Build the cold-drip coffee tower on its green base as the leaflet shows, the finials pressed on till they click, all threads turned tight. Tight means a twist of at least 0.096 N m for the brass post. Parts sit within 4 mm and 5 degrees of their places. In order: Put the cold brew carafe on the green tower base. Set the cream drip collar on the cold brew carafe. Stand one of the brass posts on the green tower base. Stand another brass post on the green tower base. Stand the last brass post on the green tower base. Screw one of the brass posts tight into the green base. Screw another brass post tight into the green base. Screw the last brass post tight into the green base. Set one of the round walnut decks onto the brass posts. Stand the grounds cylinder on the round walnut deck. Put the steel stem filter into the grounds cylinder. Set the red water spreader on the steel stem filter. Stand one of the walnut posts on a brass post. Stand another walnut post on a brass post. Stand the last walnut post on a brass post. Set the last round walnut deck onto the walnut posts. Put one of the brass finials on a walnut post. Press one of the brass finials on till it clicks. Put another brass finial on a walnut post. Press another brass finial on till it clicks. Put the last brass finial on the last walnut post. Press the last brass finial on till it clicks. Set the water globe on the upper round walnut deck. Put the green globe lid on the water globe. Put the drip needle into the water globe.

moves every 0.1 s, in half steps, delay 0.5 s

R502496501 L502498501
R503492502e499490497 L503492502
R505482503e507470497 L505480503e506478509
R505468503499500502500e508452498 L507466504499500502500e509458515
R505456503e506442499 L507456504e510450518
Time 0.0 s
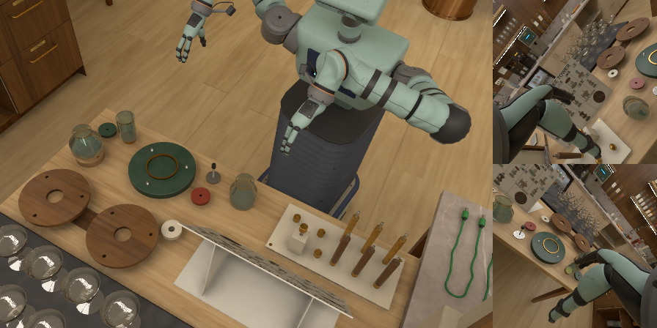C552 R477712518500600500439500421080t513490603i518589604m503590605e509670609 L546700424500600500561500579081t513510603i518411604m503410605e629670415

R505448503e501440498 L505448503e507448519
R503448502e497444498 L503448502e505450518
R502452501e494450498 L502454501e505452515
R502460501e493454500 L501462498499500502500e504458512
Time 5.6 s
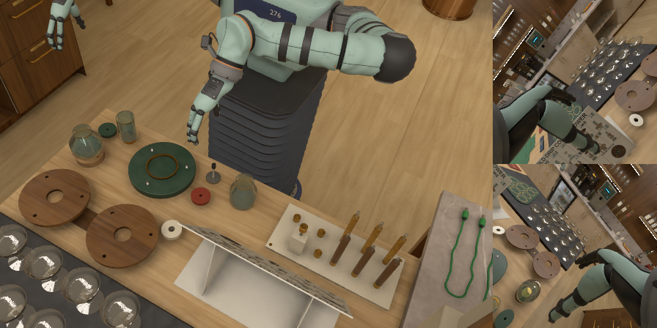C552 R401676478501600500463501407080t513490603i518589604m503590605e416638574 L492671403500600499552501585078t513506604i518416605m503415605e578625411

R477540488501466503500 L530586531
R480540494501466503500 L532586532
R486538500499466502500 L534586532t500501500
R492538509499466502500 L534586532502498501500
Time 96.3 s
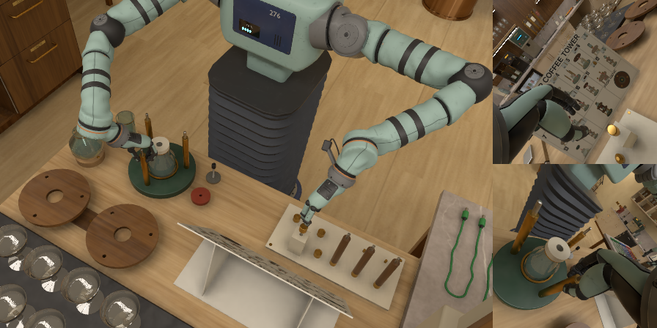C552 R446743437499600500599501513010t512528605i518550605m504551605e421683500 L557722384500600500570500572030t510482604i517439606m503439605e637652429

R502498501498598499500e491500530
R501498503498596499500e504540524
R501496503498600499500
R499496502497606501500t503516494i499490496
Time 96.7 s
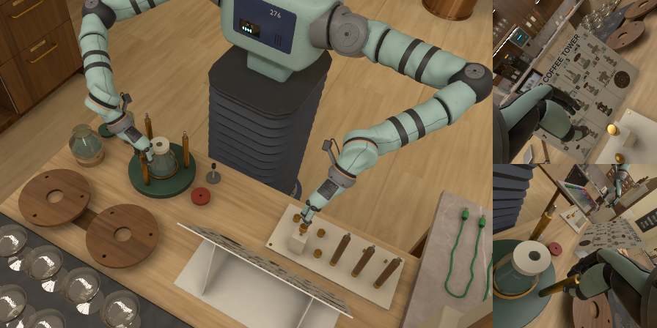C552 R447743437499600501578501437010t512528604i518550605m503551605e412682517 L557722384500600500570500572030t510482604i517439606m503439605e637652429

R497496501497606501500
R497496501499606502500
R497496501499606502500
R497496501499606502500
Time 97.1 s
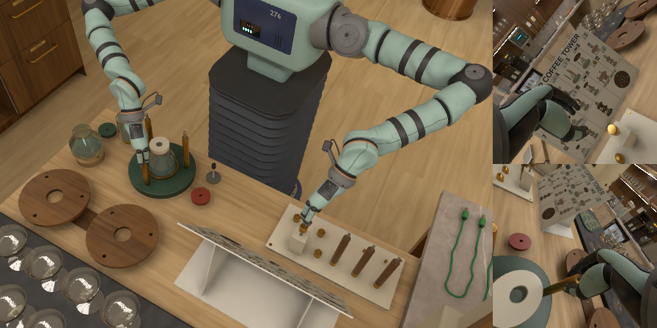C552 R447743437500600502513502401010t512529604i518551605m503552605e410683524 L557723383500600500570500572030t510482604i517439606m503439605e637652429

R496496502502606501500e569542433
R498496503503592502500e556520438
R498496503501550503500
R498494503
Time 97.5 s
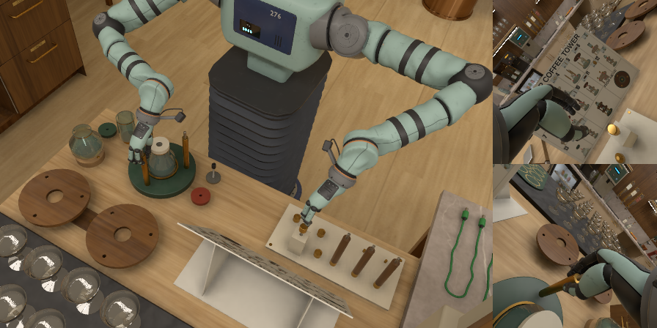C552 R447743437501600500437501423010t513528604i518551605m503551605e416695519 L558722384500600500570500572030t510482604i517439606m503439605e637652429

R498494503499502502500t501515495i499491497m500495498
Rt501516495i499490497
Rt501517494
R498496503500498500500t500511497i499493498m501497499
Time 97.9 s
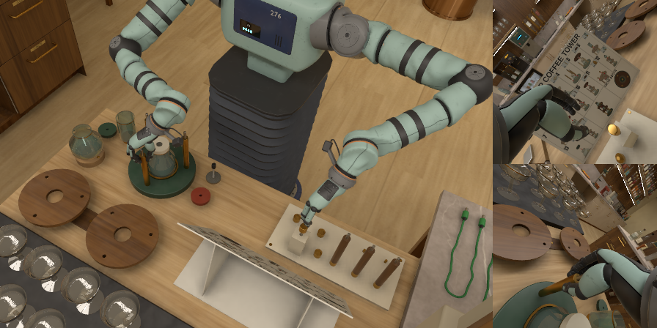C552 R447743436501600500402501483010t514528605i518551605m503551605e429703505 L557723383500600500570500572030t510482604i517439606m503439605e637652429

R500496504500494500500t500503499i500499499m500499499
R500496504500480500500t500499500i500501500m500501500
R500496504500442500500t500499500i500502500m500502500
R500496504500410500500t500498500i500502500m500502500e444468554
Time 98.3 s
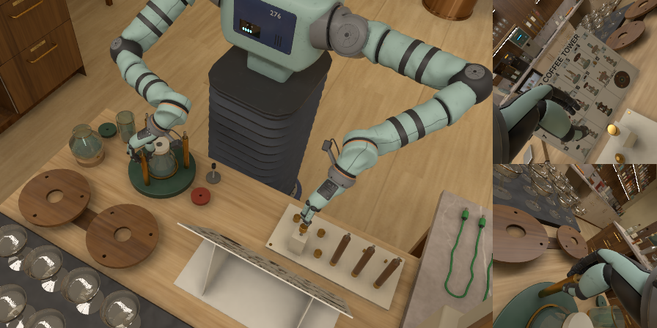C552 R447743436500600499401500485010t514528605i518550605m503551605e430703504 L557722384500600500570500572030t510482604i517439606m503439605e637652429

R500496504500396500500t500498500i500502500m500503500
R500496504498392499500t499495499i500504499m500504500
R502498504498392499500t499496499i500504500
R502496504498392499500
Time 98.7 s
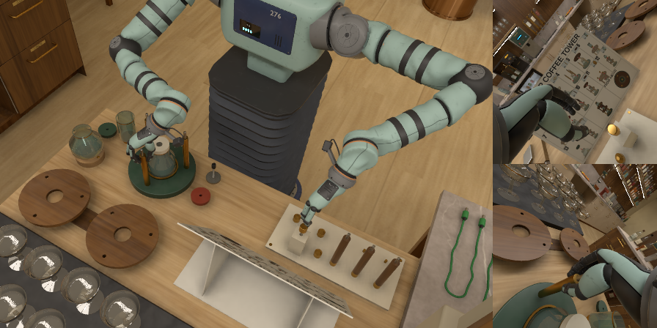C552 R447743437500600500404500472013t514526605i518552605m503551605e429703505 L557722383500600500570500572030t510482604i517439606m503439605e637652429

R501496503499392497500t499499500m500501500
R500496504499392497500
R498494503497396498500
R496494500497400498500t500501500
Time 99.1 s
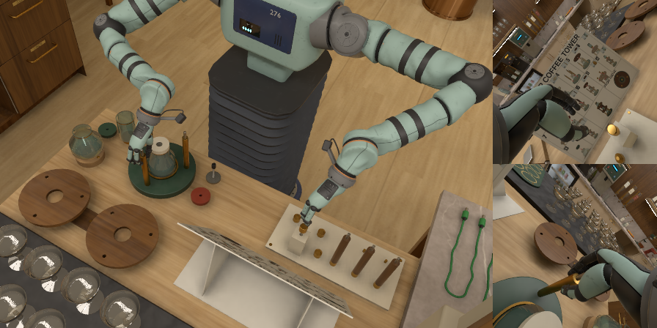C552 R447743437500600501451501413019t514523605i518555605m503555605e417695518 L557722384500600500570500572030t510482604i517439606m503439605e637652429

R496494500498398499500
R500494500499394497500
R502494501499394497500
R502496501499394497500
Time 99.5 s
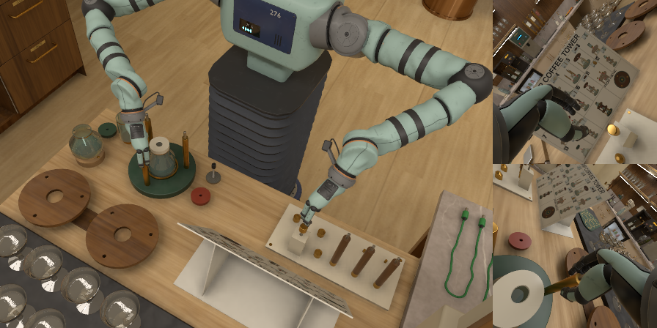C552 R447743438499600502531502405023t513521604i518557605m503557605e410683524 L557722384500600500570500572030t510482604i517439606m503439605e637652429

R502496501498392499500
R502496501500392500500
R500496500502394501500
R500496500499404502500
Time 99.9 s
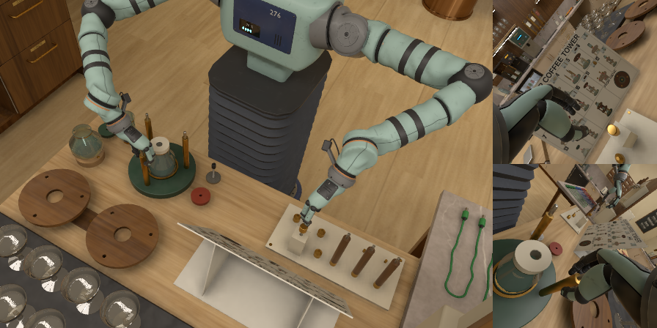C552 R446743438499600500589501455023t513522604i518557605m503557605e412682517 L557722384500600500570500572030t510482604i517439606m503439605e637652429

R502496501499444502500
hold
R500498504500496500500
R500498504500498500500
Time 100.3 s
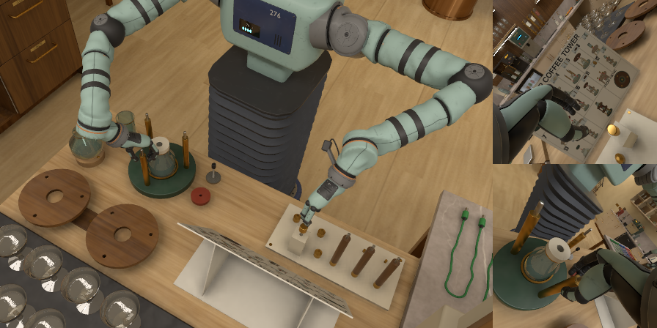C552 R446743438501600500594500534023t513522604i518557605m503557605e421683500 L557722384500600500570500572030t510482604i517439606m503439605e637652429

hold
R502496501t500503500i499497500m500497500
Rt500504500i499495500m500496500
Rt500504500m500496500
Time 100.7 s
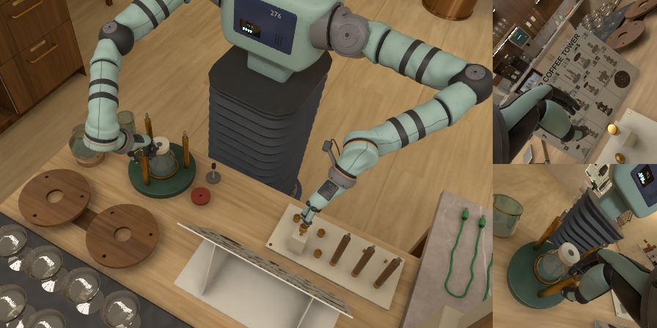C552 R446742437500600500577500564023t513522604i518557605m503557605e429682491 L557722383500600500570500572030t510482604i517439606m503439605e637652429

Rt500504500i500495500m500496500
Rt500499500i500495500m500496500
Ri500495500m500496500
Ri500499500m500495500
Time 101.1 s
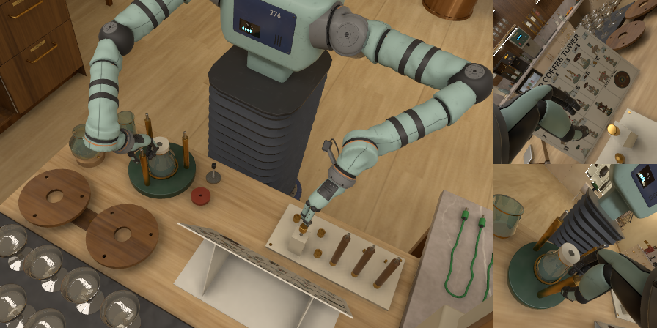C552 R446742437500600500576500565020t513523604i518556605m503555605e429682490 L557722384500600500570500572030t510482604i517439606m503439605e637652429

Rt500506498i500495498m500499499
Rt501517495i500489496m501496498
Rt502524491i499484493m501494496
R499498502500510500500t502518494i499488495m500495497
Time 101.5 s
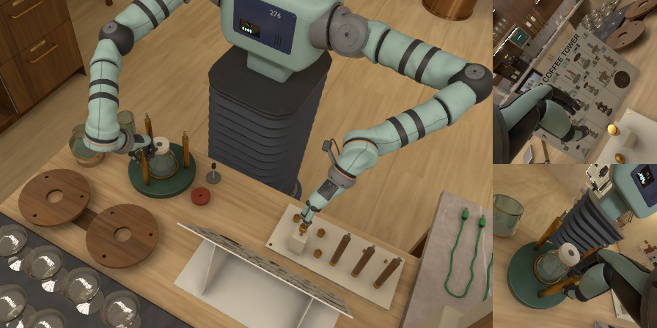C552 R446742437500600500576500565014t513524605i517551606m503551605e429682490 L557722384500600500570500572030t510482604i517439606m503439605e637652429

R500498504500550500500t502518494i499488495m500494497e472500529
R500496504500588500500t502519493i500486494m500493497
R500496504500604500500t502522492i499485494
R500498504498608499500t503524490i498484493m501492496
R501496503498608499500t504524490i498484493
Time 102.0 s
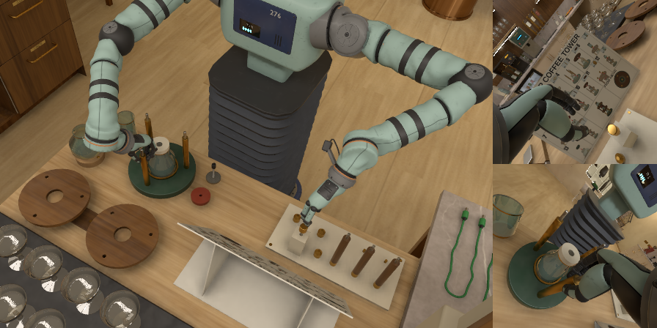C552 R446743437500600500577500564010t513526604i518549605m504549605e429682490 L557722383500600500570500572030t510482604i517439606m503439605e637652429

R499496502498606499500m501491496e460488577
R497498501498608499500
R498498503498606499500
R500498504498598499500e484482532
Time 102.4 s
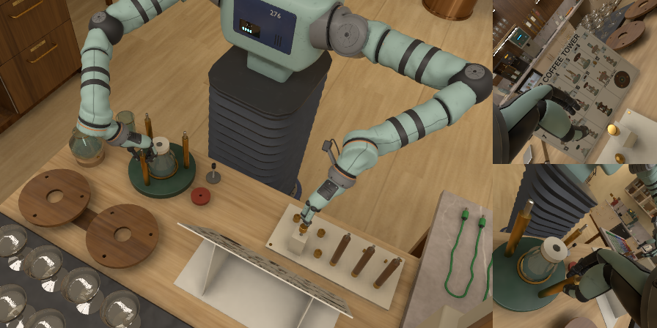C552 R447743437499600501600501503010t512527604i518549605m503550605e420683502 L557722384500600500570500572030t510482604i517439606m503439605e637652429

R502498504499594497500e497522527
R501498503499598497500
R498498503497604501500
R499498502497606501500
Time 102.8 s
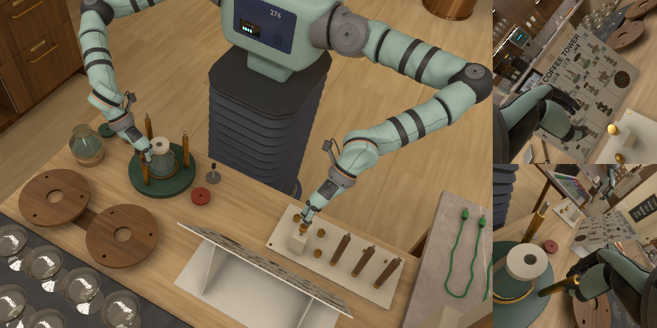C552 R447743437499600501570502429009t512528604i519549605m504550605e411680518 L557722384500600500570500572030t510482604i517439606m503439605e637652429

R499498502499608502500
R498498503499608502500
R498498503499608502500t505523490i497483492
R498498503502608501500
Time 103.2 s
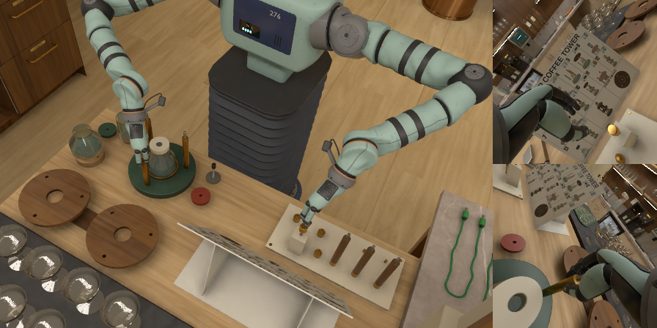C552 R447743437501600502503502400009t512528604i519548605m504551605e410683524 L557722383500600500570500572030t510482604i517439606m503439605e637652429

R498496503502604501500e560524429
R498496503501570503500
Rt509523490m500489495
R497496508501506503500
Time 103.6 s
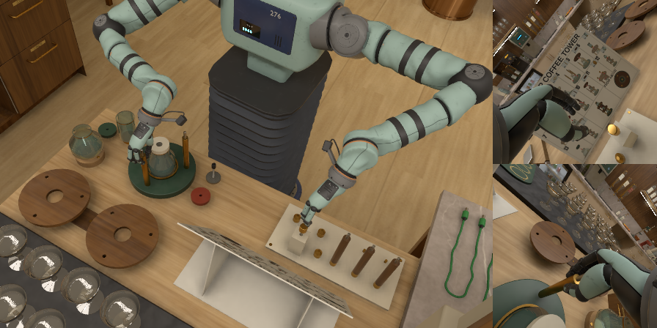C552 R447743437502600499428501430009t512528604i520548605m504550605e417694516 L557722383500600500570500572030t510482604i517439606m503439605e637652429

Rt511524490i498485493
hold
Rt510520492i498487494m501491495
R498496506500498500500t504509498i498495498m500496499
